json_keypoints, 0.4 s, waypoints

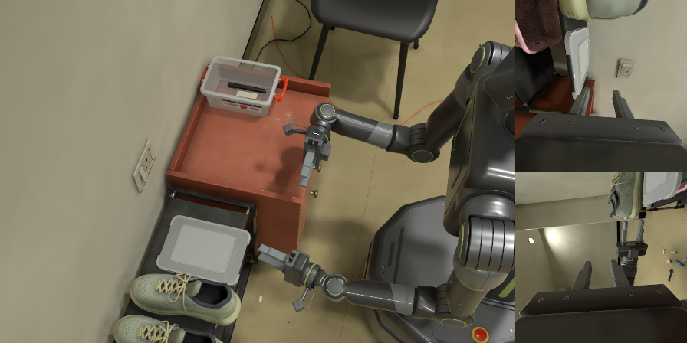R 483 3 596, 5 100 0, 0 0 -100, 35. L 546 188 480, 97 -23 0, 0 0 100, 43. Camera 366 824 1956, 15 -51 -85, -97 -25 -2
{"right": {"points": [476.9, -117.2, 596.2, 482.9, 2.6, 624.0, 482.8, 2.7, 569.0]}, "left": {"points": [429.6, 215.2, 480.6, 546.5, 187.5, 511.5, 546.2, 187.7, 448.6]}}

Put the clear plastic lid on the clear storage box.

{"right": {"points": [476.8, -117.3, 567.6, 482.8, 2.5, 595.3, 482.7, 2.6, 540.3]}, "left": {"points": [432.1, 215.7, 449.2, 549.0, 188.0, 480.3, 548.8, 188.1, 417.4]}}
